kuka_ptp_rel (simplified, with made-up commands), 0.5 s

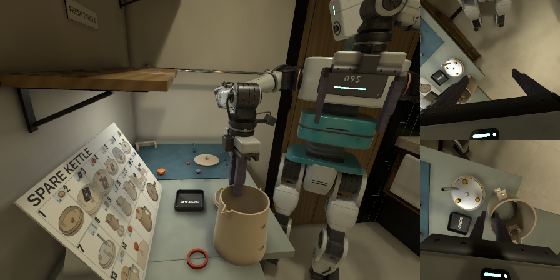R joints 72 37 -64 72 72 -100 83, 563 -280 936, -1 0 -100, 79 61 -1, 25. L joints 110 3 -84 75 -72 102 -106, 439 -37 1137, 0 0 -100, 0 100 0, 128. Torso joints 395. Base. Camera 1043 -163 1261, -86 -36 -35, -40 91 5

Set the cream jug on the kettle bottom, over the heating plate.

R: PTP_REL {A1 -0.02, A2 -0.09, A3 -0.02, A4 -0.20, A5 -0.02, A6 0.01, A7 -0.08}
R: GRIP(0.0)
